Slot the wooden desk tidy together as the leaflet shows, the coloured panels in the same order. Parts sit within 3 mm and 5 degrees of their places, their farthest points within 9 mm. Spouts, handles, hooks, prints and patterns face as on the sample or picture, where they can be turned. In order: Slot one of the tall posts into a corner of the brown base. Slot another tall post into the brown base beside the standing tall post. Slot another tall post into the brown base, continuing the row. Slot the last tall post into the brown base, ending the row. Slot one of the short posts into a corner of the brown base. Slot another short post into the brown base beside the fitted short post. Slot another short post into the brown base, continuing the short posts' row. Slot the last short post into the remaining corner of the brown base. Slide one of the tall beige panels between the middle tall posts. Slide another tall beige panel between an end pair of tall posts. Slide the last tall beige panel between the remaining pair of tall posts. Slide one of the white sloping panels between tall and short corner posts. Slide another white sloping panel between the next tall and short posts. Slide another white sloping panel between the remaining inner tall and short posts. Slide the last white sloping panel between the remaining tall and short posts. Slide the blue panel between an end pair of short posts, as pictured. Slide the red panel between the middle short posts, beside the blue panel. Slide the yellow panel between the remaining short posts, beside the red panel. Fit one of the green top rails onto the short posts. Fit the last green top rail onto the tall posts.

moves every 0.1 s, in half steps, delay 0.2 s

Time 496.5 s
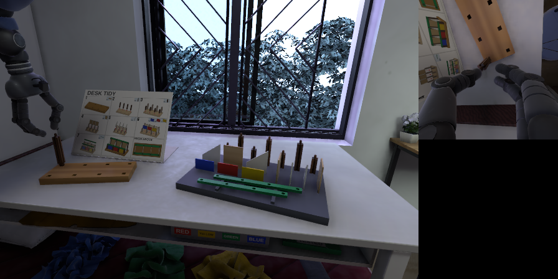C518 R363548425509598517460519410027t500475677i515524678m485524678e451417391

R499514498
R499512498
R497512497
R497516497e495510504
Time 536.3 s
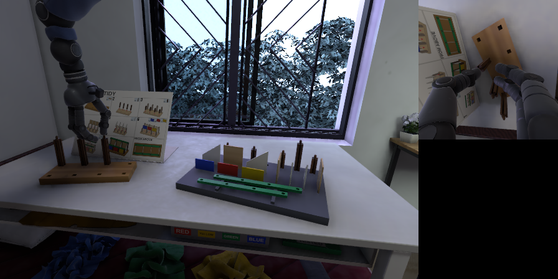C518 R402552429510598517460520410027t500474678i515524678m485524678e482419375

R530474498498502501500
R552474499498504501500
R579478500496506501500e553486451
R597484498496506501500
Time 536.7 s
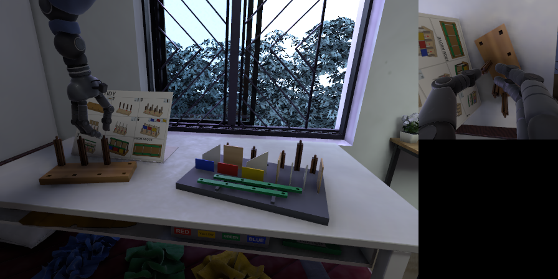C518 R411547429509598516458519411027t500474677i515524678m485524678e488417369

R605488499496506501500
R608496499496506501500
R608498499496506501500e557506440
R608498499497506500500
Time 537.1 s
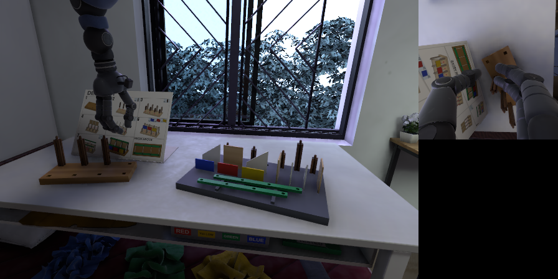C518 R430545429508599513455515412027t500474677i515524678m485524678e501416357

R606496500497506500500
R608496499496506501500
R608496499496506501500e539510450
R606496497496506501500e533504453
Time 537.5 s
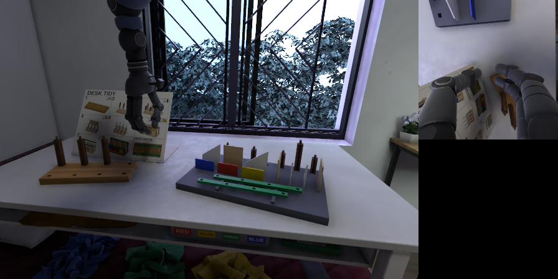C518 R457545429507599509450512414027t500474677i515524678m485524678e512418344

R608496499497508500500e530504455
R605498499497508500500
R606498500497506500500
R605498499496506501500
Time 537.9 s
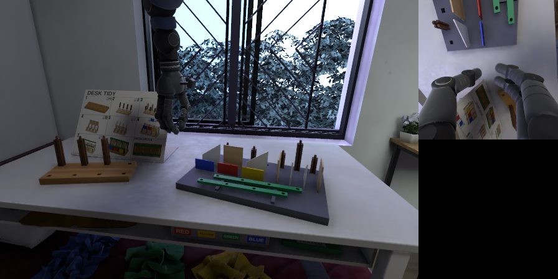C518 R480545429506600506446509416027t500474677i515524678m485524678e518418334

R608496499496506501500e516508476
R606496497496506501500e513504478
R606496497497506500500e511508482
R608496499497506500500e509514489
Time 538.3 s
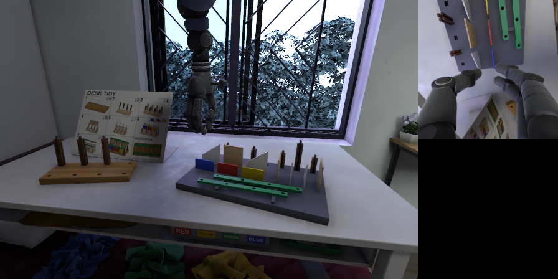C518 R503545429504600503443505418027t500474677i515524678m485524678e522419328

R608496499497506500500e506514495
R605496499497506500500e503514503
R605496499497508500500e499514508
R605496499496508501500e495512515
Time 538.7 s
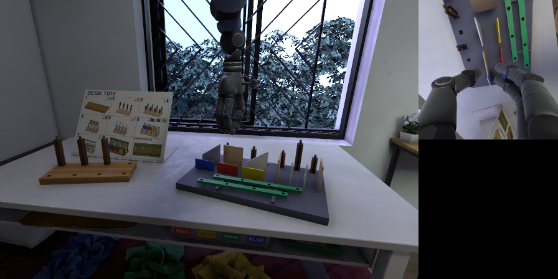C518 R526545429503600500439502421027t500475677i515524678m485524678e524421325

R606498497496506501500
R608496499497506500500
R606498497497506500500
R605498499497506500500
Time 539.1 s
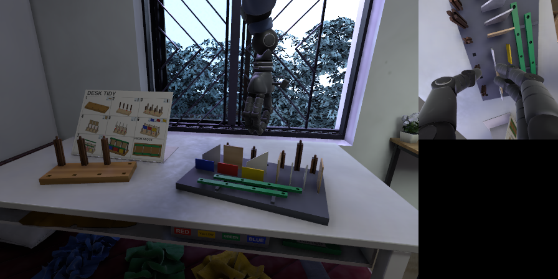C518 R550545429501600497435498424027t500475677i515524678m485524678e523424329

R592500499497506500500
R582502497497506500500
R565506499
R550508499499502498500
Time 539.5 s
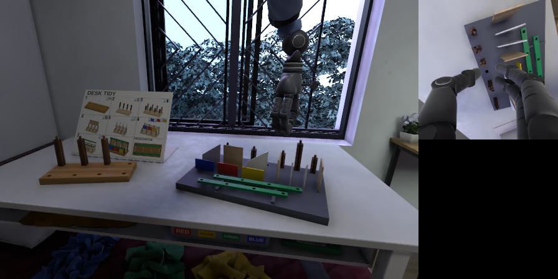C518 R569546429499600495432495427027t500474677i515524678m485524678e519429338

R529510496
R513508497
R503504497
hold
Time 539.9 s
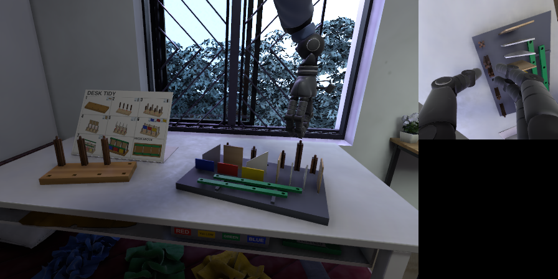C518 R576548429499600494432495427027t500475677i515524678m485524678e516434343

hold
hold
hold
hold
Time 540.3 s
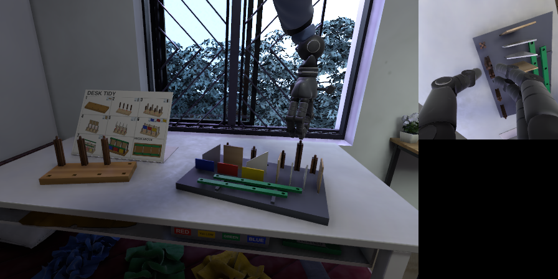C518 R576548429499600494432495427027t500475677i515524678m485524678e516434343

R495496494
hold
hold
hold
R495504497500502500500
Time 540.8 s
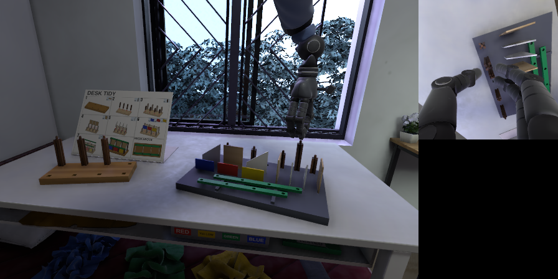C518 R576548429499600494432495427027t500475677i515524678m485524678e517434343

R496514495501504502500
R496530495
R496540495
R495542497
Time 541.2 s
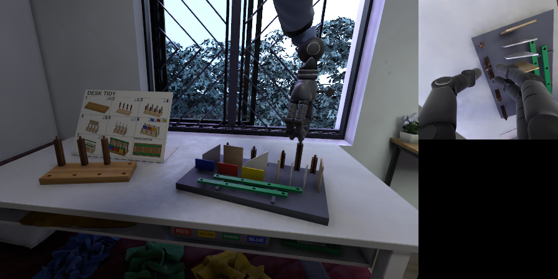C518 R576552429498600495430495428027t500475677i515524678m485524678e517437343

R496538498
R496524498
R496514495
hold
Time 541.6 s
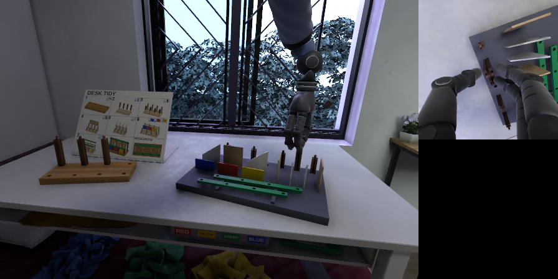C518 R575561429498600495430495428027t500475677i515524678m485524678e517442344

R497498497
hold
Rt500505500i500496500m500496500
Rt500506500i500495500m500495500
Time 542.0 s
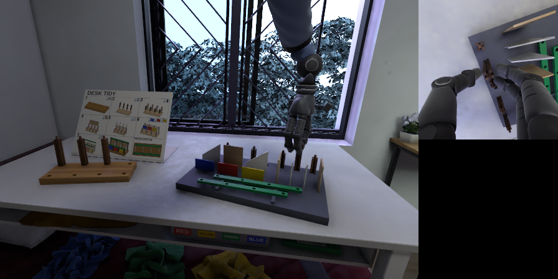C518 R575562429498600495430495428027t500475677i515524678m485524678e517442343

Rt500506500i500495500
Rt500506500i500495500m500495500
Rt500506500i500495500m500495500
Rt500506500i500495500m500495500
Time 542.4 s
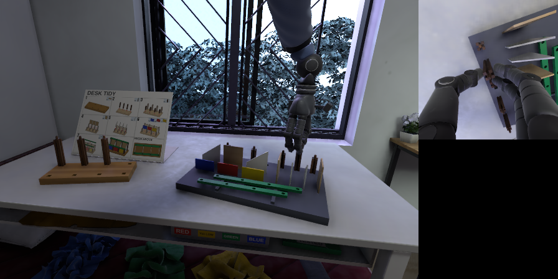C518 R575562429498600495430495428013t500482677i515518678m485518678e517442343

Rt500500499i500499499m500495500
Rm500495500
Rm500495500
Rm500495500
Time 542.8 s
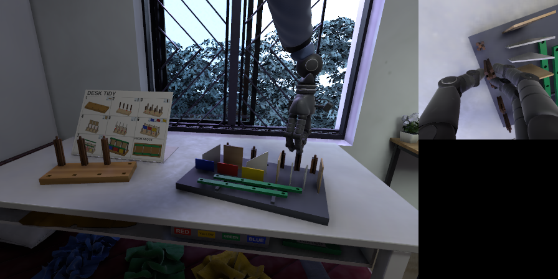C518 R575562429498600495430495428010t500483677i515518678m485513678e517442343

Rm500498500
Rt500503499i500498499m500499499
Rt500506498i500496499m500498498
hold
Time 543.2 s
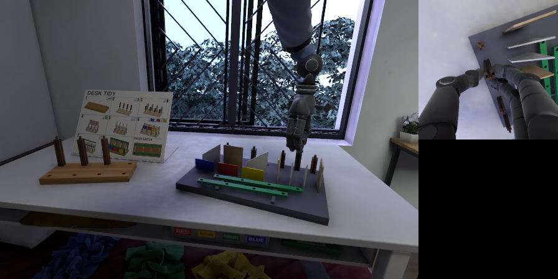C518 R575562429498600495430495428008t500483676i515518678m485509678e517442343

Ri500495499
R496486495
R496474495
R496456498
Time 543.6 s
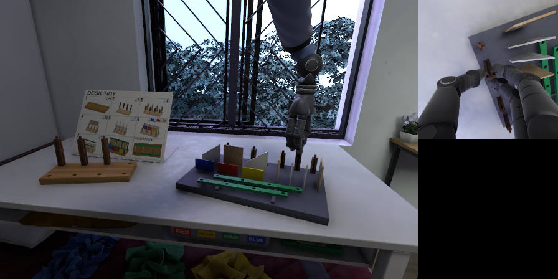C518 R575560429498600495430495428006t500484676i515518678m485507676e517442343

R496442498m500499500
R493422498
R489404496
R473396497498498501500
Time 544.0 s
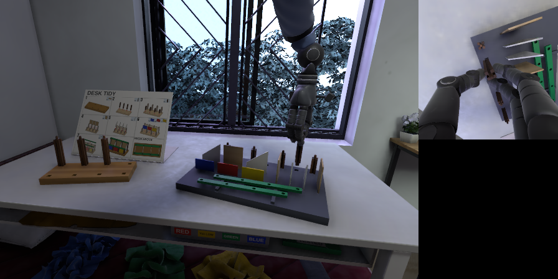C518 R575547429499600495430496428005t500484676i515518678m485507676e518435341

R454398495498496501500
R428418496497496500500
R408442495497494500500
R394470497498492501500
